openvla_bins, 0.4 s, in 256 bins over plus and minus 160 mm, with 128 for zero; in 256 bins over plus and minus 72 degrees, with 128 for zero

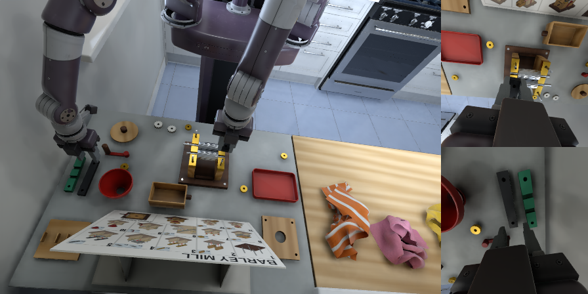R -419 30 708, -16 54 82, -99 -13 -10, 37. L 16 -3 651, -17 53 83, -98 -20 -7, 21. Base. Camera 716, 15 -55 -83

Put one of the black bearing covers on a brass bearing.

128 128 128 128 128 128 100 127 148 134 129 125 123 0 128 128 128
